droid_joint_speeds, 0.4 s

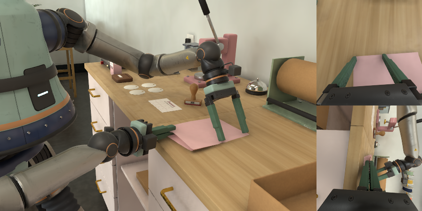R joints 37 19 -71 100 -145 13 -81, 421 160 895, 37 92 -15, 10 12 99, 2. L joints 51 38 -40 88 -120 79 -4, 583 209 896, 42 -29 -86, -57 -82 0, 80. Torso joints 319. Camera 658 -540 1239, -34 87 -35, 93 37 1

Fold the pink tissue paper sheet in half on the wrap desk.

[-0.01, 0.00, 0.06, 0.09, -0.01, 0.12, 0.03, 0.83, 0.00, 0.00, 0.00, 0.00, 0.00, 0.00, 0.00, 0.00, 0.000]
